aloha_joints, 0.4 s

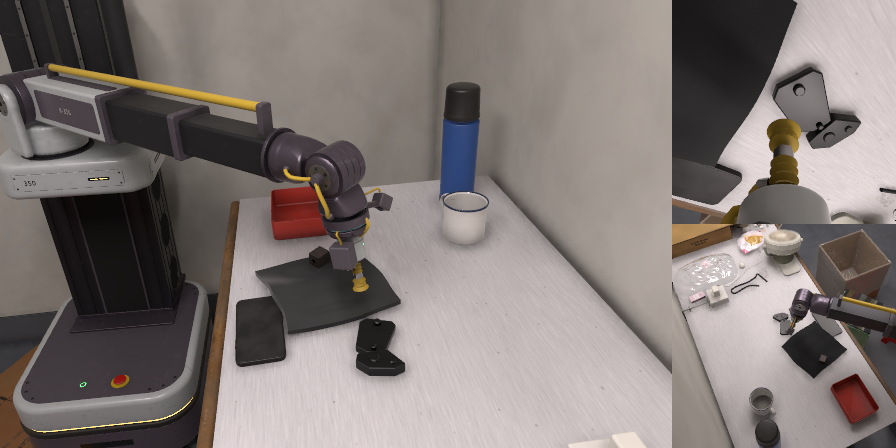R joints -46 91 184 184 2 -79 -103, 662 669 814, 12 14 -98, 51 84 18, 40. Torso joints 502. Camera 1309 582 1289, -87 7 -49, 11 99 -5
[-0.803, 1.591, 0.184, 0.184, 0.029, -1.383, -1.792, 1.00, 0.502]

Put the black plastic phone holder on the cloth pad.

[-0.781, 1.565, 0.220, 0.220, 0.026, -1.538, -1.791, 1.00, 0.502]
